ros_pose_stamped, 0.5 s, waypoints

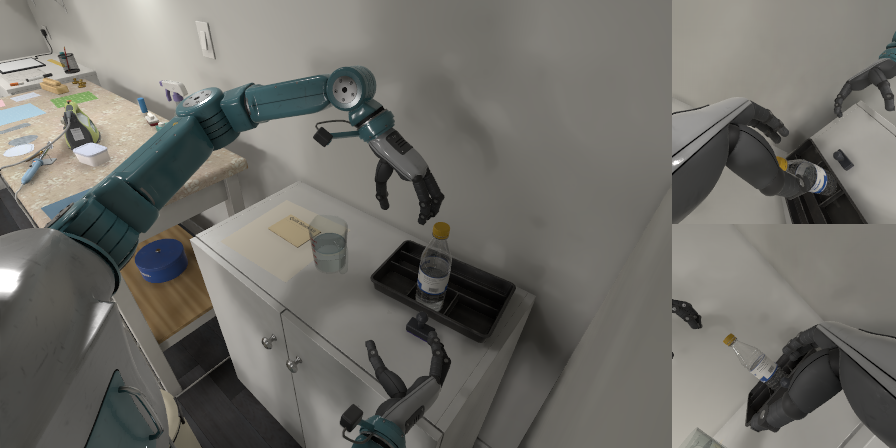R 530 205 117, -7 100 -1, 100 7 0, 90, tips 15 -6 124, 21 100 125, 4 99 125. L 548 365 277, 7 -1 -100, -76 64 -6, 62, tips 15 -8 124, 21 -85 125, 4 -85 125. Camera 426 -170 655, 0 80 -60, 100 -3 -3
right_pose: {position: {x: 0.5296, y: 0.2047, z: 0.1171}, orientation: {x: -0.484, y: -0.519, z: -0.478, w: 0.517}}
right_gripper: {position: 0.0901}
right_thumb: {thumb_x: 0.0148, thumb_y: -0.0056, thumb_z: 0.1240}
right_index: {index_x: 0.0209, index_y: 0.0996, index_z: 0.1250}
right_middle: {middle_x: 0.0043, middle_y: 0.0994, middle_z: 0.1253}
left_pose: {position: {x: 0.5484, y: 0.3651, z: 0.2773}, orientation: {x: -0.421, y: 0.906, z: -0.020, w: 0.032}}
left_gripper: {position: 0.0618}
left_thumb: {thumb_x: 0.0150, thumb_y: -0.0082, thumb_z: 0.1241}
left_index: {index_x: 0.0208, index_y: -0.0850, index_z: 0.1255}
left_middle: {middle_x: 0.0040, middle_y: -0.0852, middle_z: 0.1254}

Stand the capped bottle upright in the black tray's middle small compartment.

finished: true
